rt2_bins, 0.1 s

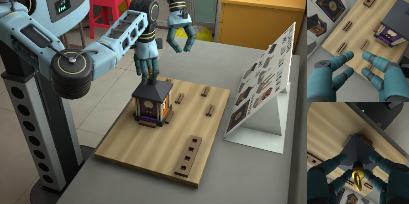R 376 -9 201, 0 0 -100, -62 78 0, 41, tips 19 -28 131, 19 28 131, -19 17 132, -19 -17 131. L 432 203 198, 29 -41 -87, -82 -57 0, 15, tips 19 15 131, 19 -15 131, -19 -16 131, -19 15 131. Base. Camera 736 -826 798, -30 72 -62, 93 36 -3

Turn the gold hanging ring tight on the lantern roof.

0 129 127 128 128 128 138 163 128 128 128 128 129 128 128 132 129 128 124 129 128 128 128 128 128 128 220 128 128 128 128 128 128 128 128 128 128 128 128 128 128 128
